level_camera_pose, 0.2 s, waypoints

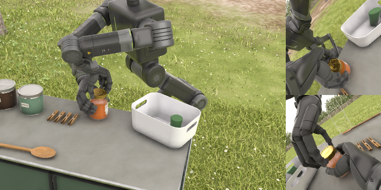R -125 674 1121, 78 35 -52, -55 -1 -83, 59, tips 17 9 124, 20 82 125, 4 84 125, -13 85 122, -28 82 109. L -126 626 1122, 0 100 1, -72 1 -69, 51, tips 17 -12 124, 21 -78 126, 3 -79 125, -12 -73 122, -28 -83 110. Camera 732, 3 49 87, 100 -6 0
R469668530578535448445499417059t500500500i500500500m500500500r500500500l500500500 L469656530500600501428501431051t500500500i500500500m500500500r500500500l500500500

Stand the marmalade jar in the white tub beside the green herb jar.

R469668530579534449445499416045t501549485i500476495m500488498r501493500l501497500 L469656530500600501428501430037t495452483i499527493m503516495r501506499l500501500
